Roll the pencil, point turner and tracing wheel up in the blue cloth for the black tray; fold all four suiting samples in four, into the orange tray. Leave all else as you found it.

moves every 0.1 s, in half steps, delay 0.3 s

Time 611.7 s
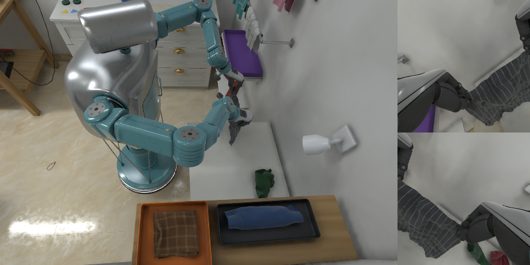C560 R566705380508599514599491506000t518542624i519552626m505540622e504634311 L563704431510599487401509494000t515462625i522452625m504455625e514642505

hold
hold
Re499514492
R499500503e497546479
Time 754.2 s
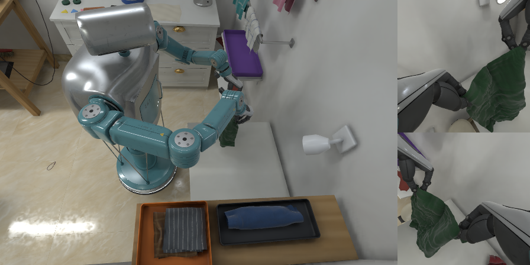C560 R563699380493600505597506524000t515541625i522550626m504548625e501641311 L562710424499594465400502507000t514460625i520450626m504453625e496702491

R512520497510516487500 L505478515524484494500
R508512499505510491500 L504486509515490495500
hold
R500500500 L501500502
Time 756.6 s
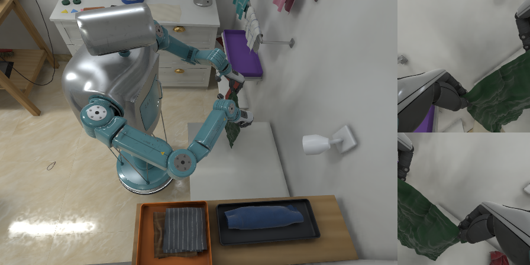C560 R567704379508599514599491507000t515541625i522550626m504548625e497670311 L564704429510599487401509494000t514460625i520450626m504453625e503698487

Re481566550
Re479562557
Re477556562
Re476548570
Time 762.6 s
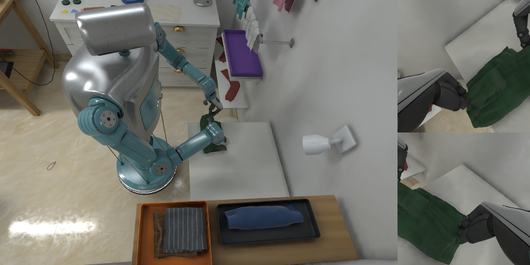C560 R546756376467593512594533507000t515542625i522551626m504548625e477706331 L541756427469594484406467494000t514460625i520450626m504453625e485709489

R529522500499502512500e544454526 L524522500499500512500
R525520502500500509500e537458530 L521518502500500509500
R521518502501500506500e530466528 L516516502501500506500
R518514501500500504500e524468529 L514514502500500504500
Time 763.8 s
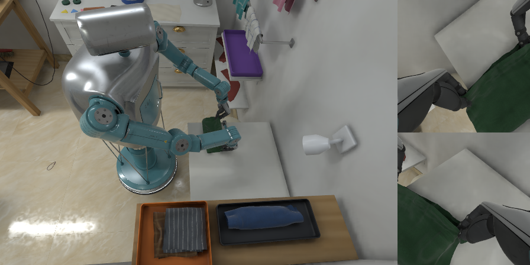C560 R556764377453587510588547506000t515542625i522551626m504548625e494688344 L550764427455588484412453495000t514460625i520450626m504453625e494708481

Rt501513494i498491496m500499498 Lt502485494i500510496m500502498
Rt500498498i499506500m500510500 Lt501500498i501496500m500490500
Rt500485500i499516500m500514500 Lt501513499i500488499m500481500
Rt501481501i499519500m500518501 Lt500517500i500480500m500477501
Rt500483501i499516499m500515501 Lt500518500i500481499m500484500
Ri500507499 Lt500509500i500490500m500493500
Rt500497500i500502500m500504500 Lt500503500
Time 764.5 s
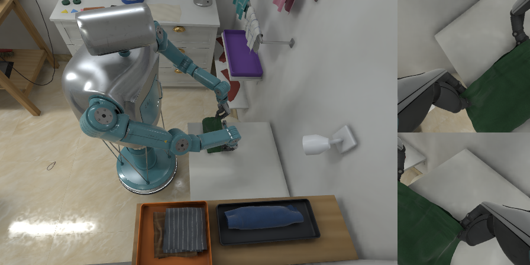C560 R556764377453587510588547506009t515535624i521560626m504559624e494688344 L550764427455588484412453495008t515465624i521443625m504440625e494708481

hold
hold
hold
hold
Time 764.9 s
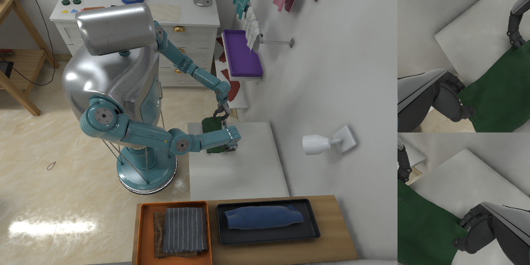C560 R556764377453587510588547506033t515523625i521571626m504571625e494688344 L550764427455588484412453495033t515477624i521429625m504429625e494708481

R500498500
Re505492496 L502498499
R502500499
hold
R501498502 L500500500
hold
R502498499e505496491 L502498499
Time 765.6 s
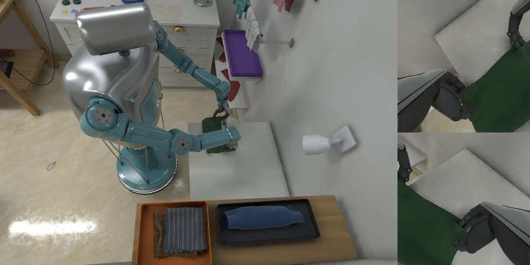C560 R556764377453587510588547506033t515523625i521571626m504571625e494687344 L550764427455588484412453495033t515477624i521429625m504429625e494708481

Re507494490 L503498501
R502498499
R503496501 L504496500
R507496501502500499500 L507496501499500498500
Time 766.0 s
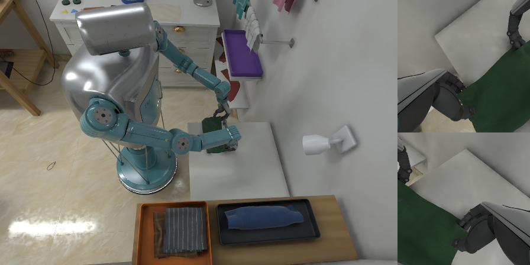C560 R557763377453588510588547506033t515523625i521571626m504571625e495687343 L550763427455588484412453495033t515477624i521429625m504429625e494708481

R512496501501500497500 L512496501
R513496501 L512496501
R515492500499500494500e507486501 L513492499500500496500
R516488502500500491500e502492479 L513488501500500491500
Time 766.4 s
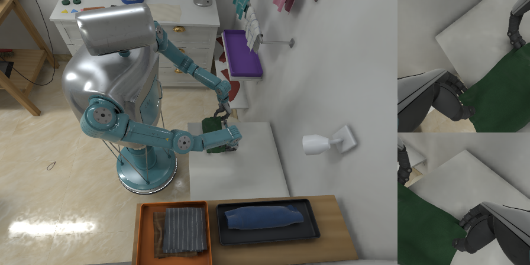C560 R558763377453588511588546506033t515523625i521571626m504571625e496685344 L552763428455588483411454495033t515477624i521429625m504429625e495708481

R514488498501500488500e502502469 L515486500501500487500
R513486501501500488500e500504470 L515486500501500487500
R512484501501500487500 L512484501501500487500
R506480499502500484500 L505482502502500484500
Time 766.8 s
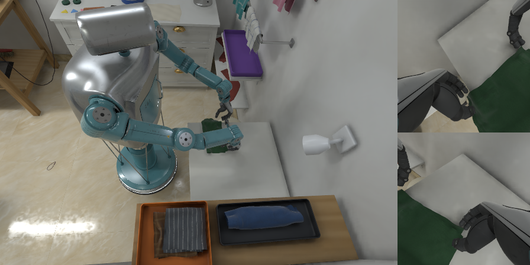C560 R562761377458590511591541506033t515523625i521571626m504571625e497684342 L555760427460590484409459495033t515477624i521429625m504429625e495707481

R500480500503502481500 L501480502503500481500
R497478499502500479500 L498480501503500481500
R498480501501500482500 L500480500501500482500
R500480500501500482500 L500480500500500480500
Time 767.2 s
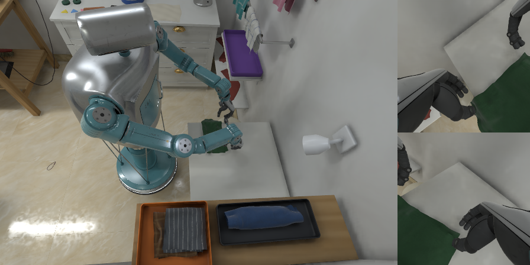C560 R564757377468594512595532507033t515523625i521571626m504571625e495686332 L557757428470594485405468494033t515477624i521429625m504429625e493707484

R501486502501500487500 L500484500501500487500
hold
R500498500
hold
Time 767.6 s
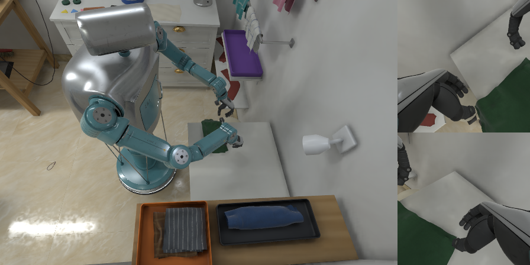C560 R564753377481597512598518507033t515523625i521571626m504571625e493688324 L557753428483597485402482494033t515477624i521429625m504429625e490708487

hold
L499498498499500498500e492508492
Le478524475
L500500500e468534457
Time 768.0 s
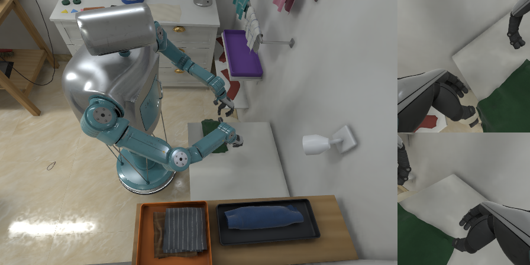C560 R564753377482598512598517507033t515523625i521571626m504571625e493688324 L557753428483598486402482494033t515477624i521429625m504429625e490708487

Le466534447
Le467532445
L498500501501506497500t500505500i500495500m500495500e471524460
L495498504503518492500t500511500i500489500m500489500e481508495
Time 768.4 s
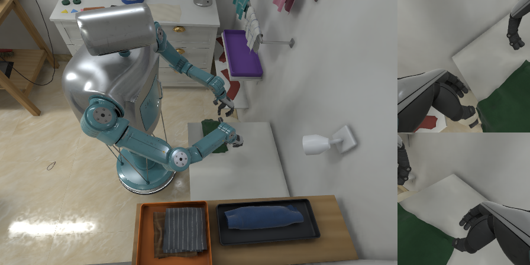C560 R564753377482598512598517507033t515523625i521571626m504571625e493687324 L557753428484598485402483494033t515477624i521429625m504429625e485714479

L494494507503526488500t500516500i500484500m500484500
L492492508503530488500t500518500i500483500m500482500
L492492508503532488500t500514500i500486500m500486500
L492492508502532486500i500492500
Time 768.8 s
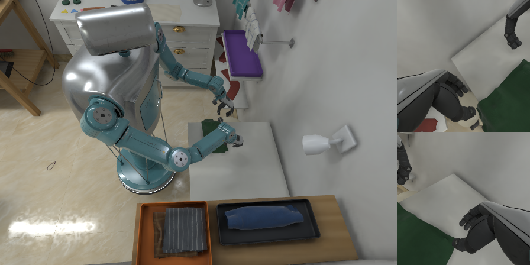C560 R564753377482598512598517507033t515523625i521571626m504571625e493687324 L557752428486598487401487502047t515484624i521422625m504422625e480716477

L492494508501532487500
L492494508501532487500
L492494508503532488500
L492492508503532488500
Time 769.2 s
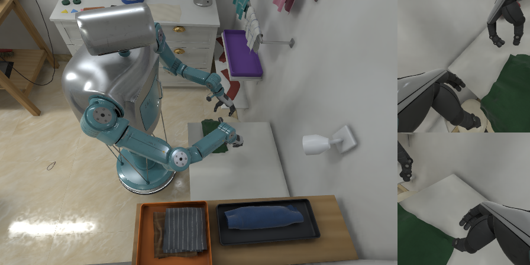C560 R564753377482598512598517507033t515523625i521571626m504571625e493687324 L555750430495600492404497528079t515500624i521406625m504406625e478714485

L492492508503532488500
L492494508502532486500
L491494508499530487500
L490496511491526489500
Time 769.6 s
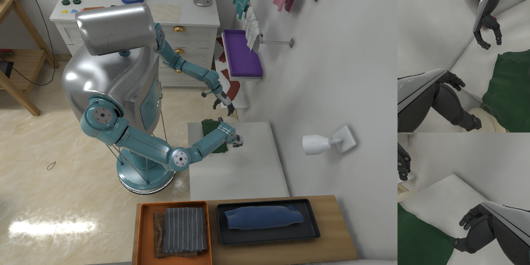C560 R564753377482598512598517507033t515523625i521571626m504571625e493687324 L554749432502600495412504547080t515501624i521406625m504406625e477710493

L487498515484524489500
L488500516481524491500
L487498515481526491500
L487498515483526490500
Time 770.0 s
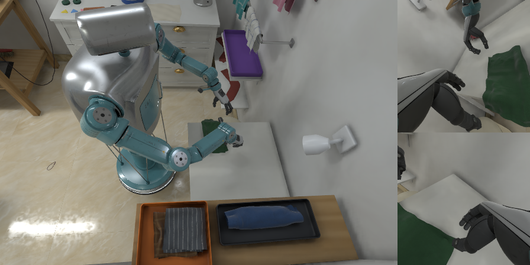C560 R564753377482598512598517507033t515523625i521571626m504571625e493687324 L552748434510599490424514564080t515501624i521406625m504406625e475704502

L487498515483524490500
L488500516483524492500e500472524
L488500516483524492500e489494509
L487500515481524491500
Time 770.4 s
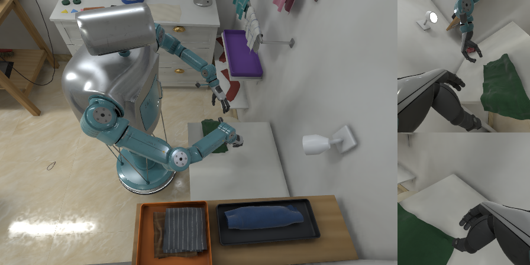C560 R564753377482598512598517507033t515523625i521571626m504571625e493687324 L550747436514596475439528574080t515501624i521406625m504406625e475694512

L489498514481524491500
R500500500 L489498514483526490500
L488498512483526490500
L488498512483524490500
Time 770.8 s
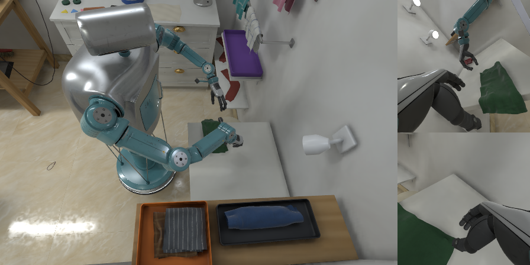C560 R564753377482598512598517507033t515523625i521571626m504571625e493688324 L547747439514591461454541579080t515501624i521406625m504406625e471696512

L489498514483524490500
L489500514483524490500
L489500514483526490500
L489500514483526490500
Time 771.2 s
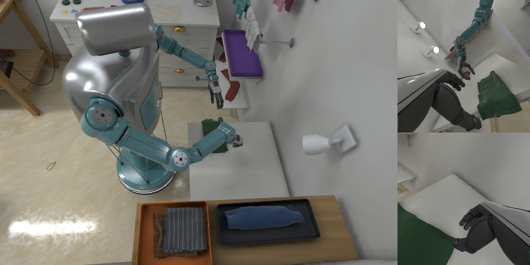C560 R564753377482598512598517507033t515523625i521571626m504571625e493688324 L545746442512584447472554579080t515501624i521406625m504406625e470701507

L492498512485520491500
hold
hold
hold
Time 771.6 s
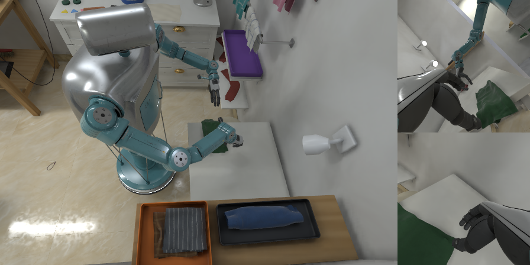C560 R564753377482598512598517507033t515523625i521571626m504571625e493688324 L542746444508575435490566575080t515501624i521406625m504406625e474704503

L500502500
R500498500 L500508500e499512492
Re506504489 L500514500e495528485
Re508512483 L500522500e494538481
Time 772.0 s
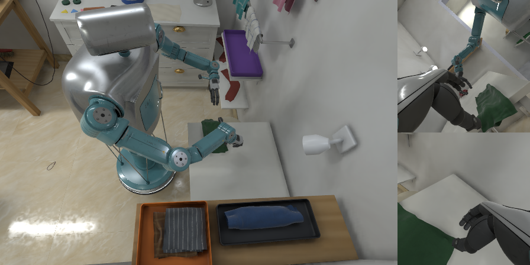C560 R564753377482598512598517507033t515523625i521571626m504571625e493688324 L542746445507574433493567574080t515501624i521406625m504406625e475704503

Re510518483 L500528500e495544483
Re511524480 L500532500e495548483
Re513528479 L500536500e495550485
R500498500e513530479 L500540500e498552486
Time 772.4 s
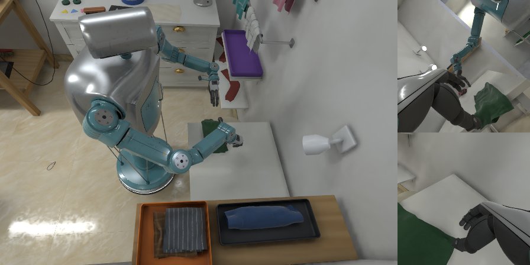C560 R564753377482598512598517507033t515523625i521571626m504571625e494690321 L542750445507574433493567574080t515501624i521406625m504406625e473711499

Re515530480 L500542500e498552486
Re515530480 L500540500e499552487
Re516532482 L500540500e499552487
Re515530485 L500538500e500548489
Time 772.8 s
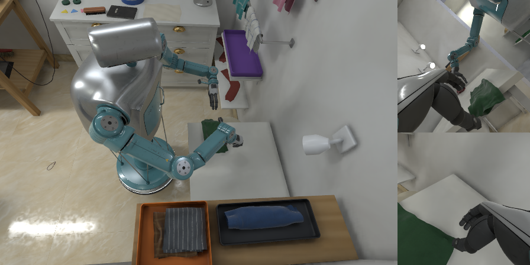C560 R564753377482598512598517507033t515523625i521571626m504571625e497696317 L542759445507574433493567574080t515501624i521406625m504406625e473722496

Re516526486 L499534498e500544489
R500500500e513522490 L500530500e500538489
R502502499e511520491 L500524500e500532489
Re508514494 L500518500e500526491
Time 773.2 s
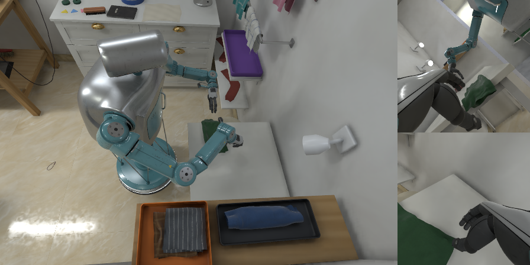C560 R564752377482598513598517507033t515523625i521571626m504571625e500703314 L542767445507574433493567574080t515501624i521406625m504406625e472732493

R500502500 L500512500e500518491
L500504500e500510491
hold
hold
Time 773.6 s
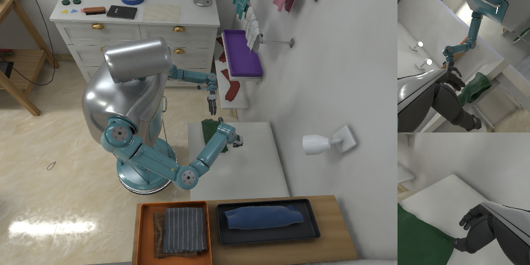C560 R564753377482598512598517507033t515523625i521571626m504571625e502706312 L542771445507574433493567574080t515501624i521406625m504406625e472738491

hold
L501504487488502499500
L499506474478504499500
L499506468471504498500
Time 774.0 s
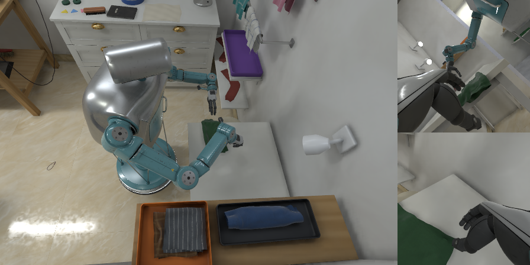C560 R564753377482598512598517507033t515523625i521571626m504571625e502706312 L542771445507574433493567574080t515501624i521406625m504406625e472738491

L499506468471504498500
L499506468472504497500
L500506471473502499500
L500506480473502499500
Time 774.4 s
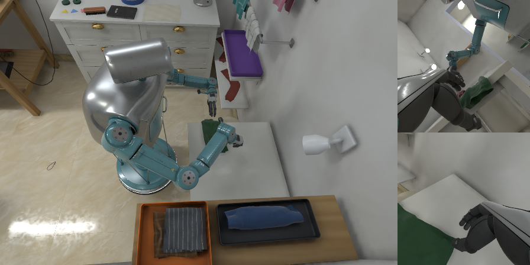C560 R564753377482598512598517507033t515523625i521571626m504571625e502706312 L542771438506560420496580560080t515501624i521406625m504406625e475741484

L499506492475500498500
L499506498475500498500
L501506497476500500500
L501508497476500500500
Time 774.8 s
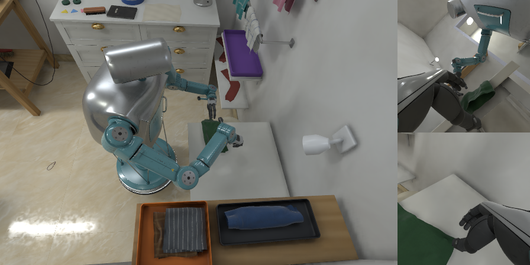C560 R564753377482598512598517507033t515523625i521571626m504571625e502706312 L541772434506541409498591541080t515501624i521406625m504406625e480743478

L501508497478500499500
L501504497487500499500
L499500498496502500500
hold
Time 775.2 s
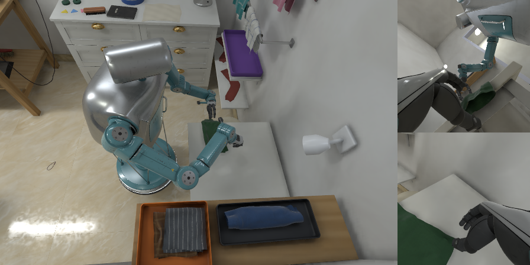C560 R564753377482598512598517507033t515523625i521571626m504571625e502706312 L542773433507526404498596526080t515501624i521406625m504406625e488742473

L500500500500500500500
L501500497
L501500482
L503500466
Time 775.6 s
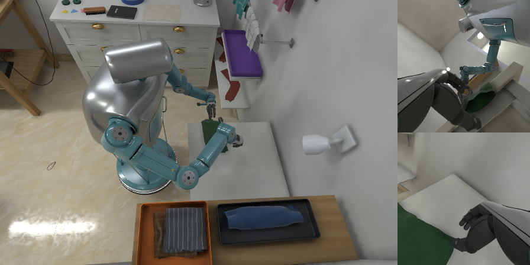C560 R564753377482598512598517507033t515523625i521571626m504571625e502706312 L542772433506524403499597524080t515501624i521406625m504406625e490742473

L504502459
L503500457
L503500457
L500500461
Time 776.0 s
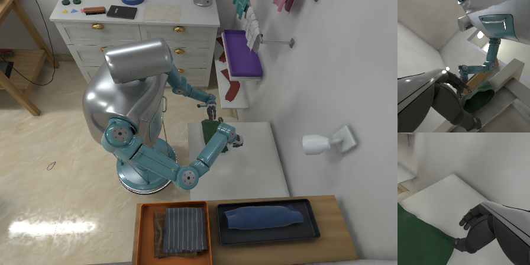C560 R564753377482598512598517507033t515523625i521571626m504571625e502706312 L542773427506524403499597524080t515501624i521406625m504406625e489743470

L501494478
L500488496
L500484504
L499484507
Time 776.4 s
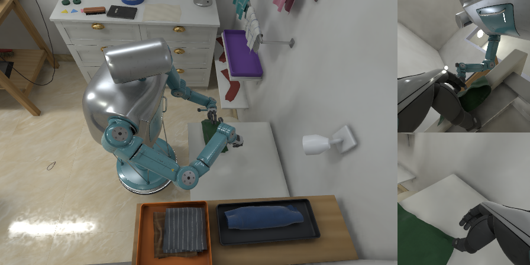C560 R564753377482598512598517507033t515523625i521571626m504571625e502706312 L542772419506524403499597524080t515501624i521406625m504406625e487744466

L499486513
L499488518
L500490515
L499492512502500499500
